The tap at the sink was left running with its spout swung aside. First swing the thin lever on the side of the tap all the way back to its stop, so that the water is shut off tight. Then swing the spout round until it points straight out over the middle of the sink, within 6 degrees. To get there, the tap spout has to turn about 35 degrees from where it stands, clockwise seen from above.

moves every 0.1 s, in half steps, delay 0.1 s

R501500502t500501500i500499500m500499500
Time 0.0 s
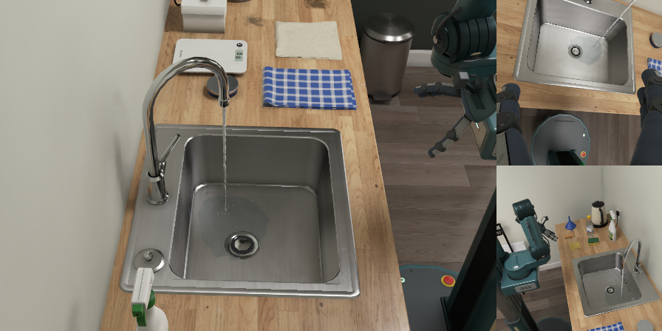C544 R585686470428567519493466594106t500437622i510562623m490562623e612612503

R495500504497504500500t500505500i500495500m500495500
R488502507492512496500
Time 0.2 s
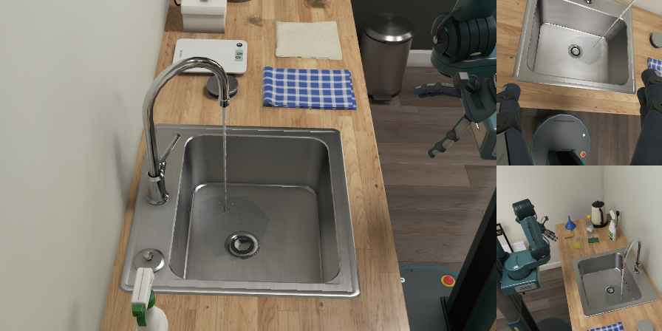C544 R585686470428567519493466594106t500437622i510562623m490562623e612612503

R476506512485522494500t500504500i500496500m500496500
R464510513479532494500t500504500i500496500m500496500
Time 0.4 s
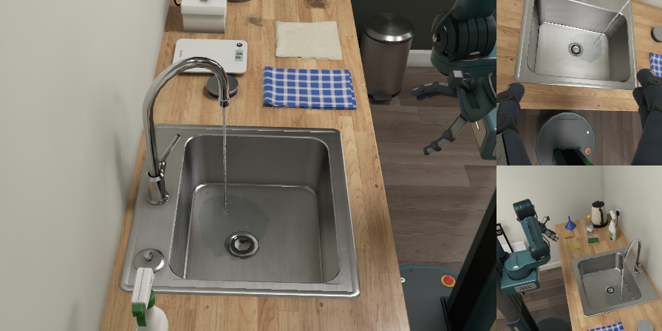C544 R583686471431569521499470596102t500441623i510558624m490558624e611612504

R454512517474540493500t500504500i500496500m500496500
R448514519468546492500i500496500m500496500
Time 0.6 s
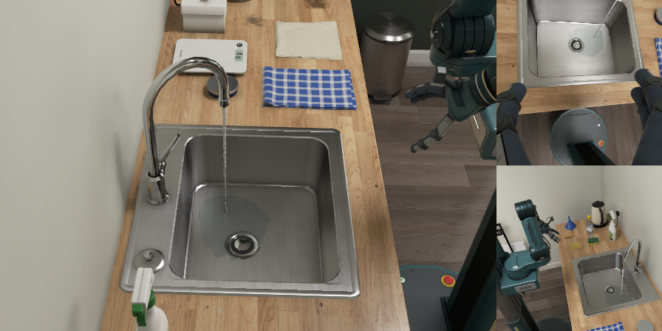C544 R578688472436573524511479597098t500443623i510555624m490555624e610612505

R445516521465550495500t500503500i500496500m500496500
R445516521466552497500i500496500m500496500
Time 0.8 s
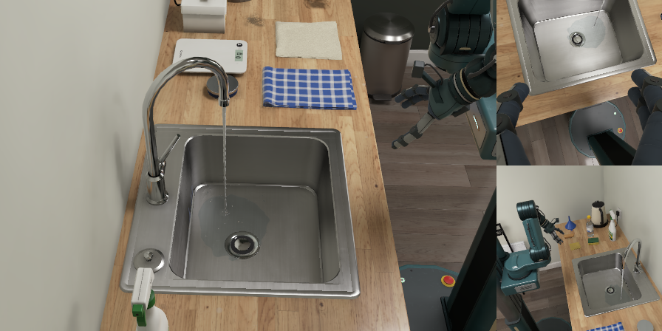C544 R572690474443578525529490595093t500445623i510553624m490553624e607612507

R447514520466554497500t500503500
R447514520465554498500t500503500i500496500m500496500
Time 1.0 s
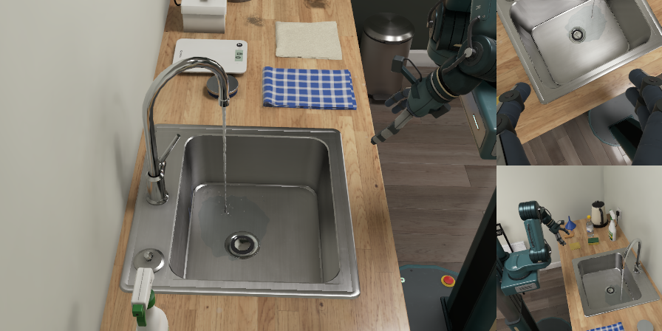C544 R566692476450582526548502588089t500447623i510551624m490551624e605612508

R447516520466552499500t500503500
R447516520467552501500t500503500i500496500m500496500
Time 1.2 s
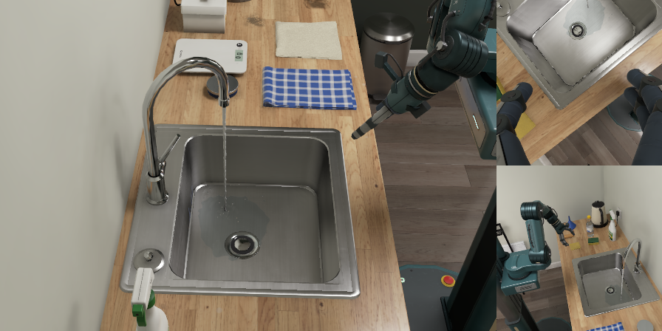C544 R560694478456586525566512575086t500449623i510549624m490549624e602613509

R447516520468554502500t500503500i500496500m500496500
R448514522467554504500t500503500
